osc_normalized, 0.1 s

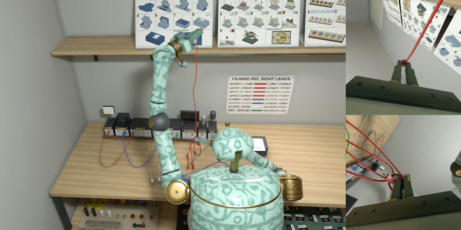R 480 132 251, 18 98 6, -81 12 57, 6. L 516 121 829, 57 -77 28, 82 56 -11, 11. Base. Camera -747 218 1262, 82 2 -57, 0 -100 -4

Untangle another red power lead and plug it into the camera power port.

[0.000, 0.000, 0.000, 0.000, 0.000, 0.000, 0.89, -0.002, -0.002, 0.005, 0.000, 0.000, 0.000, 1.00, 0.000, 0.000, 0.000]
